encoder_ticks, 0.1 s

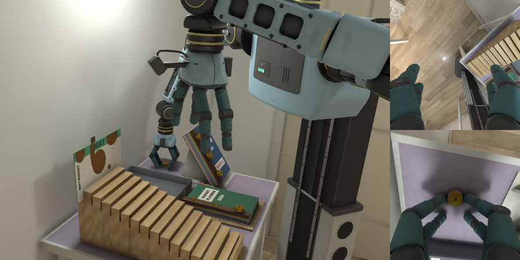R joints -2 87 -65 87 89 -23 -146, 202 -538 18, 0 0 -100, -83 56 0, 30, tips 18 -23 131, 19 23 131, -19 23 131, -19 -23 131. L joints 98 58 -80 115 -79 103 -31, 415 217 444, 0 0 -100, 0 -100 0, 112, tips 19 66 131, 19 -66 131, -19 -66 131, -19 66 131. Torso joints 852. Base. Camera 681 778 663, -39 -86 -33, -92 40 6
2025,3035,1309,3036,3060,1790,385,30,18,-23,131,19,23,131,-19,23,131,-19,-23,131,3162,2710,1139,3357,1151,3225,1690,112,19,66,131,19,-66,131,-19,-66,131,-19,66,131,852,0,0,2048

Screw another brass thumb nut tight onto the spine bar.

2025,3035,1309,3037,3060,1790,385,20,18,-18,131,19,18,131,-19,18,131,-19,-18,131,3162,2710,1139,3357,1151,3225,1690,112,19,66,131,19,-66,131,-19,-66,131,-19,66,131,852,0,0,2048
